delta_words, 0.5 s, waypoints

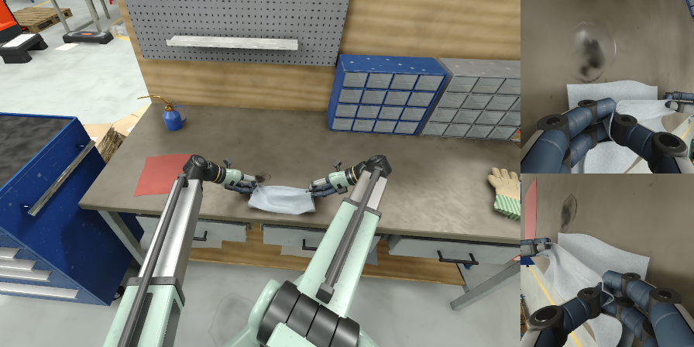R 182 715 593, -76 64 13, 65 74 16, 0, tips 0 -3 145, 12 4 147, -12 -1 146. L -21 715 614, 74 64 21, 67 -74 -9, 0, tips 0 3 144, 12 0 146, -12 1 146. Camera 1549, 0 72 69, 100 0 0

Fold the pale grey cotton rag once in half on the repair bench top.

R right 1 down 6 away 3 tipnear 8 cw 6 tipleft 1t500528481i500475486m500478486 L left 1 down 6 away 2 tipnear 7 ccw 7 tipright 2t500475483i500522486m500520488
